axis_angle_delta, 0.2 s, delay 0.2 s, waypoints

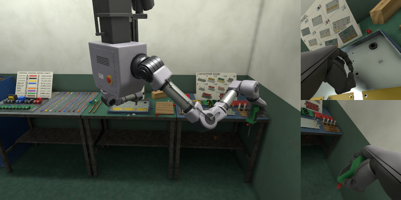R 554 -532 1063, 0 0 -100, 98 -21 0, 35, tips 16 21 124, 23 71 126, 5 71 125, -13 69 121, -32 65 109. L 468 467 825, 3 3 -100, -49 -87 -4, 0, tips 15 -36 108, 21 -53 110, 5 -44 67, -12 -41 60, -27 -39 54. Base. Camera -552 -862 1599, 62 68 -40, 74 -68 -1

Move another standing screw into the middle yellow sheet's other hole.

right position: 0.0 -0.1 0.1; rotation: -0.57 0.82 -0.02 0.4; gripper: 2.1; thumb: 0.6 4.4 -1.9; index: -0.2 -2.5 -0.9; middle: 0.0 -1.4 -0.5; ring: 0.1 -0.8 -0.3; little: 0.0 -0.1 0.0
left position: -3.7 -2.1 0.6; rotation: 0.02 0.99 -0.13 0.3; gripper: 0.1; thumb: 0.1 -0.2 -0.1; index: 0.0 0.2 -0.2; middle: 0.0 0.0 0.1; ring: 0.0 0.0 0.0; little: 0.0 0.0 0.0
base: 0.0 0.0 0.0
